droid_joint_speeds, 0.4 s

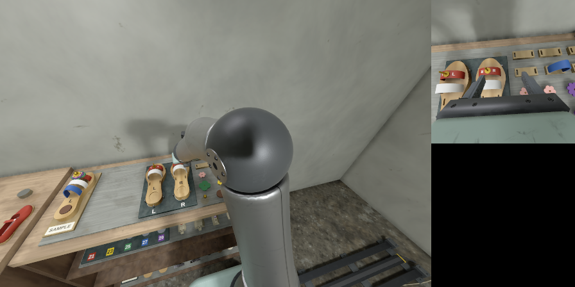R joints -36 12 -17 121 -47 13 63, 563 145 126, 65 0 -76, 1 -100 1, 81. Torso joints 463. Base. Camera 17 129 624, 77 -19 -60, -24 -97 0

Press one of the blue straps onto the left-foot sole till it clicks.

[0.92, 0.08, 0.60, -0.33, 1.45, 0.51, -1.74, 0.36, -0.001, 0.000, 0.000, 0.000]
